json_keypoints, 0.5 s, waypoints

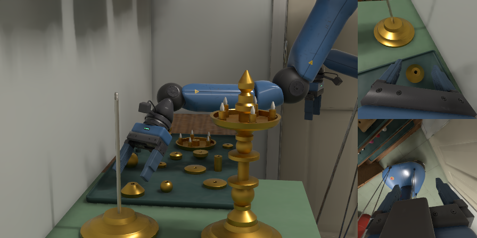R 272 -215 843, 0 0 -100, 0 -100 0, 94. L 475 659 844, 8 70 -71, 99 -11 0, 78. Base. Camera -180 1589 1230, 48 -85 -22, -87 -49 0
{"right": {"points": [271.9, -215.3, 962.7, 271.8, -158.3, 842.7, 271.8, -272.3, 842.7]}, "left": {"points": [465.4, 574.7, 929.1, 523.7, 653.5, 844.3, 426.5, 664.6, 844.2]}, "base": [0.0, 0.0, 0.000]}

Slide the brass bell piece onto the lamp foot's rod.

{"right": {"points": [272.0, -215.3, 962.9, 272.0, -158.3, 842.9, 272.0, -272.3, 842.9]}, "left": {"points": [465.5, 574.8, 893.2, 523.8, 653.7, 808.5, 426.6, 664.7, 808.4]}, "base": [0.1, 0.0, 0.000]}
